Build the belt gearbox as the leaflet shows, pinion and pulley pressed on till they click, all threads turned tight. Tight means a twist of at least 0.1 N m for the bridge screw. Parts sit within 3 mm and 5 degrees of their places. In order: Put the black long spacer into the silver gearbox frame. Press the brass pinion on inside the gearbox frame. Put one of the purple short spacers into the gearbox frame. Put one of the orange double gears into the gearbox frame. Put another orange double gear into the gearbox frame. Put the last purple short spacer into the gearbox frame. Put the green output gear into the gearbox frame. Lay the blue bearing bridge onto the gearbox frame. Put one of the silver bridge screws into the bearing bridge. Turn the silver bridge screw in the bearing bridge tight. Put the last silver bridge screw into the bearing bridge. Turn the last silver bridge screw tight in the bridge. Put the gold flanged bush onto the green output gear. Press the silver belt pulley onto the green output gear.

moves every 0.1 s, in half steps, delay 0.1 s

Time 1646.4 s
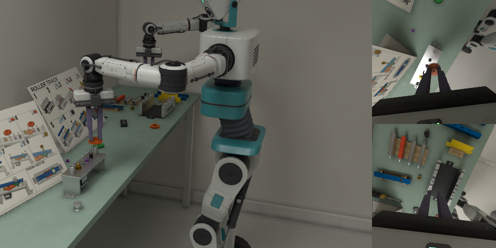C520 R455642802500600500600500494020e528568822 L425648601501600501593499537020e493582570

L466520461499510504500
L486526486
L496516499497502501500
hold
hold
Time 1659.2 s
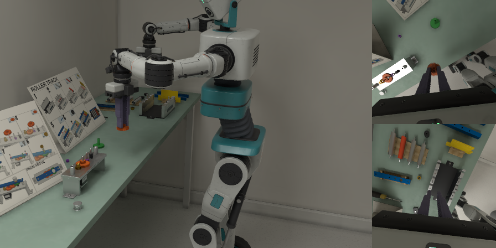C520 R455642802500600500600500494020e528568822 L444648639500600500560499580019e484580576

L446496413498490499500
L445498414497490501500
L443502414499490502500
L446504413499492502500
L449508420497494501500
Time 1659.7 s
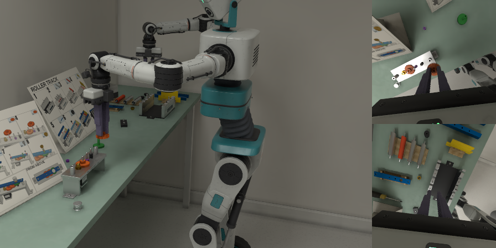C520 R455642802500600500600500494020e528568822 L429648614501600501552499585019e490581571

Re500502500 L456514431497494501500e494494504
L471520459
L489522485
L498516499
hold
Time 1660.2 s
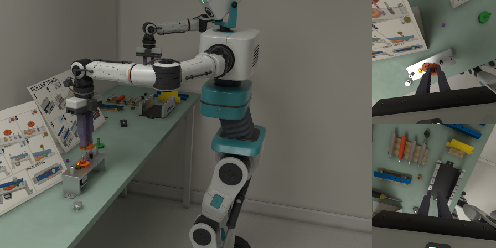C520 R455642802500600500600500494020e528569822 L420652599501600500549499587019e489581572

hold
L500500500
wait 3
L500502500500502500500
L500502500500506500500
L500504500500508500500
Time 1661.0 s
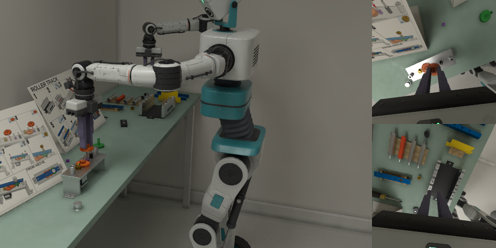C520 R455642802500600500600500494020e528569822 L420653599500600500550500587019e489581572

L500504500499510502500
L498504499499510502500
L498504499500506500500
L500504500
L502506501500502500500
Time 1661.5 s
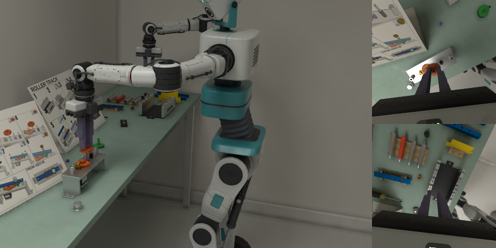C520 R455642802500600500600500494020e527569822 L419655599500600500556500583019e489581572

L502510501
L500512500
L498508499
hold
L500500500
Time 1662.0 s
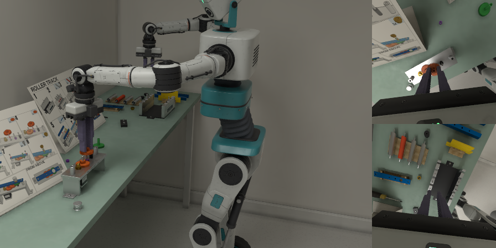C520 R455642802500600500600500494020e527569822 L419657599500600500557500582019e489582572

hold
L500502500
L500510500
L500518500
L500516500
L500512500
L500508500
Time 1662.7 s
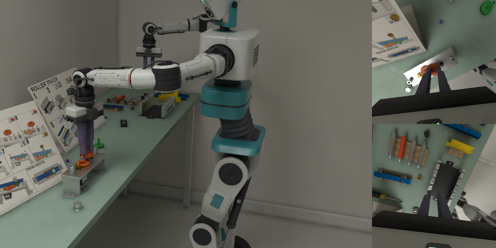C520 R455642802500600500600500494020e528569822 L419660599500600500557500582019e489582572

hold
hold
hold
L500504500
L500508500
hold
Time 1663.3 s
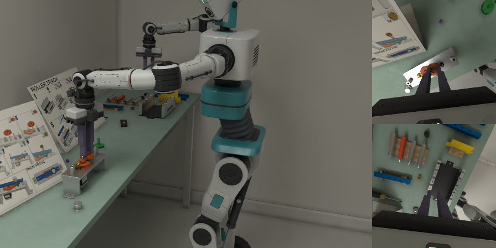C520 R455642802500600500600500494020e528569822 L420661599500600500557500582019e489583572

hold
hold
L500506500
L500510500
L500508500
hold
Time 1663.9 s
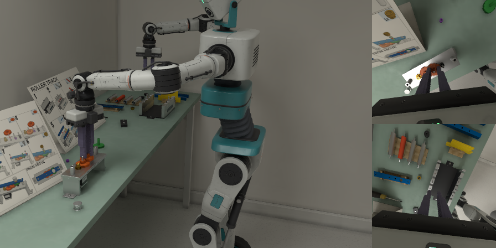C520 R455642802500600500600500494020e528569822 L419663599500600500557500582019e489583572

hold
L500502500500500500510
L500502500500500500507
hold
hold
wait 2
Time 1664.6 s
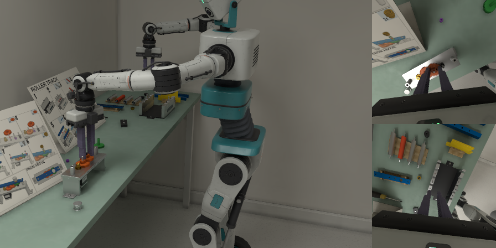C520 R455642802500600500600500494020e527569822 L419663599500600500557500582026e489583572

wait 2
L500482500
L499464504500500500508
L499448519500506500500
L499444540500512500500
L499462568500518500500
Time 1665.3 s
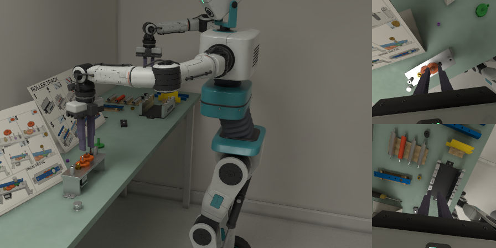C520 R455642802500600500600500494020e527569822 L419654602499600500559500581027e489582572

L498488589501522498500
L487508594501524498500e451494539
L471522587500526500500e446496546
L450534569500528500500e440506556
L436544550500528500500e441512563
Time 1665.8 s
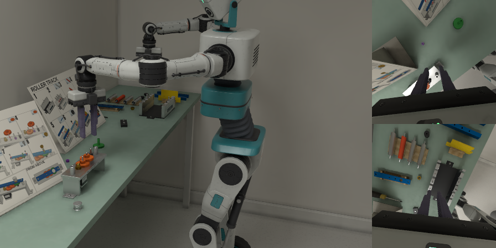C520 R455642802500600500600500494020e527569822 L414654625500600500576500565034e478580581

L424548535502526501500e446516567
L422552525502524501500
L429554518501520503500
L442552512499516504500
L466542506499510504500
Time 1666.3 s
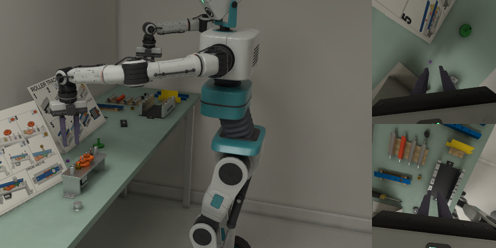C520 R455642802500600500600500494020e527568822 L395668634501600500589499546034e462586600

L487530501
L497514497
hold
hold
L499500497500500500500
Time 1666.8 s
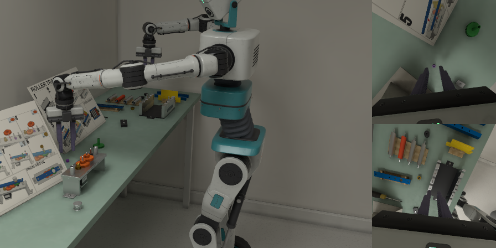C520 R455642802500600500600500494020e527569822 L392674634500600500590500544034e460590606

hold
hold
hold
L499514502
L499530502
L500540500
